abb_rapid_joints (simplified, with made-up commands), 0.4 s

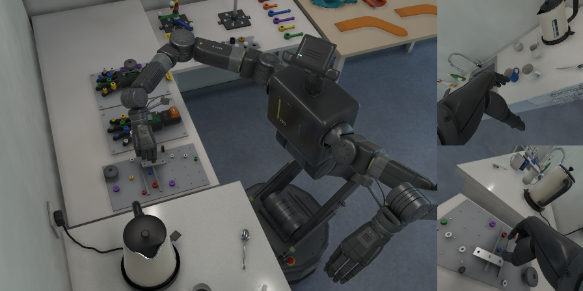R joints 105 51 -102 83 128 -60 -54, 537 -213 948, 0 4 -100, 25 97 4, 17, tips 15 23 124, 16 67 125, 7 43 74, -10 40 66, -21 39 59. L joints 33 105 12 95 105 -91 8, 352 504 1200, 0 0 -100, -100 0 0, 96, tips 15 12 123, 21 -106 124, 4 -106 125, -13 -107 122, -28 -104 102. Torso joints 242. Base. Camera 914 705 2250, -37 -50 -78, -83 55 4
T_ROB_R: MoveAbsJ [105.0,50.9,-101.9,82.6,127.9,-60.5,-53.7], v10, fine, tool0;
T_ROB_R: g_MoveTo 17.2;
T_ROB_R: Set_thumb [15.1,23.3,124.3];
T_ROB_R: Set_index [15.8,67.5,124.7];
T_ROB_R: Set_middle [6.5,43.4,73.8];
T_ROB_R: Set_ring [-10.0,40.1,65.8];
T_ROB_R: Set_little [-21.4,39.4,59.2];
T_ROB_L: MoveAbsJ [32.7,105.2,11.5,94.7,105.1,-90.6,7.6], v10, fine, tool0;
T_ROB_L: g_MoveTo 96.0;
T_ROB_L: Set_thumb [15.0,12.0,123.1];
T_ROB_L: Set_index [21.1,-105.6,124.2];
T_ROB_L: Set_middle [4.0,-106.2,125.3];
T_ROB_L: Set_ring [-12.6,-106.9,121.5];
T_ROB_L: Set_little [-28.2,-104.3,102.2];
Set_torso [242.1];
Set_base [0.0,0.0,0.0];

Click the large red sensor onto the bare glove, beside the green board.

T_ROB_R: MoveAbsJ [100.3,41.1,-102.9,76.9,127.8,-54.1,-53.5], v200, fine, tool0;
T_ROB_R: g_MoveTo 17.6;
T_ROB_R: Set_thumb [14.8,23.8,124.7];
T_ROB_R: Set_index [14.4,70.1,125.4];
T_ROB_R: Set_middle [5.5,43.4,74.1];
T_ROB_R: Set_ring [-10.0,40.2,66.9];
T_ROB_R: Set_little [-21.4,38.4,59.5];
T_ROB_L: MoveAbsJ [32.6,105.4,11.7,94.6,105.3,-90.7,7.5], v10, fine, tool0;
Set_torso [241.1];
